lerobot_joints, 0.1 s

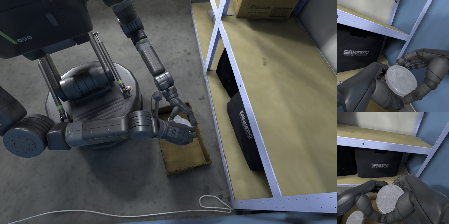R joints 69 -10 -73 68 37 -46 36, 481 279 398, -31 33 -89, 74 67 -1, 84, tips 14 -3 124, 21 97 125, 4 96 125, -12 91 122, -27 93 108. L joints -4 14 5 106 12 -8 73, 475 285 357, 65 -55 -53, -64 -76 0, 78, tips 15 0 124, 21 -93 125, 4 -92 125, -12 -87 122, -27 -88 109. Torso joints 7. Camera 700 105 1030, -43 23 -87, 49 87 -1
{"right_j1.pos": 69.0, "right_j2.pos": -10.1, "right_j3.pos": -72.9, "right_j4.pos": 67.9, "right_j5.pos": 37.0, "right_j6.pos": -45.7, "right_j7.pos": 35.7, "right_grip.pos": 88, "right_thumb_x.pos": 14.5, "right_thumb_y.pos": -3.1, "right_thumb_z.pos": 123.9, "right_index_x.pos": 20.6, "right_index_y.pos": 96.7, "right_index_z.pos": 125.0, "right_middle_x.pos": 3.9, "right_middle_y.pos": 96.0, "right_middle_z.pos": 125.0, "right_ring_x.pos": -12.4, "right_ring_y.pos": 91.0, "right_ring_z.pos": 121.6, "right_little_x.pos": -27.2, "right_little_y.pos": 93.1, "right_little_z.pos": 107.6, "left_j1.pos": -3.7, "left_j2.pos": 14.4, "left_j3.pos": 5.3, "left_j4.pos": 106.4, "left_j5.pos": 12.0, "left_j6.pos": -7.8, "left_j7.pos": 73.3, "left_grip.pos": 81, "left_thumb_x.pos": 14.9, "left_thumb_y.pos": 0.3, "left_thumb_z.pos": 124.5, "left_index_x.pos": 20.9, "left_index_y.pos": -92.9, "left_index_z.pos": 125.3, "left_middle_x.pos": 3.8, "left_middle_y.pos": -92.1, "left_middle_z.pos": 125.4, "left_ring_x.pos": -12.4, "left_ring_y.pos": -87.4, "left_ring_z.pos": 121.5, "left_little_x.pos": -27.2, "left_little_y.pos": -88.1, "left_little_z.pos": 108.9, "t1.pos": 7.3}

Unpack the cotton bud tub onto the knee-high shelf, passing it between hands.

{"right_j1.pos": 69.0, "right_j2.pos": -10.1, "right_j3.pos": -72.9, "right_j4.pos": 67.9, "right_j5.pos": 37.0, "right_j6.pos": -45.7, "right_j7.pos": 35.6, "right_grip.pos": 72, "right_thumb_x.pos": 15.7, "right_thumb_y.pos": 3.9, "right_thumb_z.pos": 124.8, "right_index_x.pos": 20.6, "right_index_y.pos": 91.7, "right_index_z.pos": 126.0, "right_middle_x.pos": 4.0, "right_middle_y.pos": 95.0, "right_middle_z.pos": 124.9, "right_ring_x.pos": -12.4, "right_ring_y.pos": 91.5, "right_ring_z.pos": 121.6, "right_little_x.pos": -27.2, "right_little_y.pos": 93.0, "right_little_z.pos": 107.7, "left_j1.pos": -3.7, "left_j2.pos": 14.5, "left_j3.pos": 5.2, "left_j4.pos": 106.4, "left_j5.pos": 12.1, "left_j6.pos": -7.8, "left_j7.pos": 73.3, "left_grip.pos": 65, "left_thumb_x.pos": 15.1, "left_thumb_y.pos": -14.6, "left_thumb_z.pos": 125.3, "left_index_x.pos": 20.3, "left_index_y.pos": -83.1, "left_index_z.pos": 126.1, "left_middle_x.pos": 3.9, "left_middle_y.pos": -88.6, "left_middle_z.pos": 125.5, "left_ring_x.pos": -12.3, "left_ring_y.pos": -85.9, "left_ring_z.pos": 121.5, "left_little_x.pos": -27.2, "left_little_y.pos": -88.2, "left_little_z.pos": 108.8, "t1.pos": 7.4}
